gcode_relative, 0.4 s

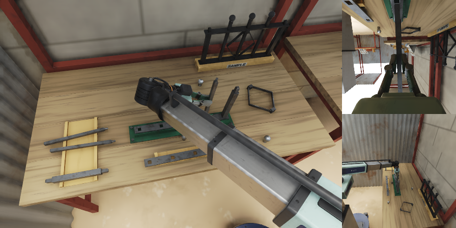R 241 -628 175, -91 0 -42, 0 -100 0, 11. Base. Camera 461 -245 761, -12 -51 -85, -98 19 3

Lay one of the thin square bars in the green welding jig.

G91 G1 X-0.3 Y0.1 Z-21.1 A0.0 B0.0 C0.0 S0.0
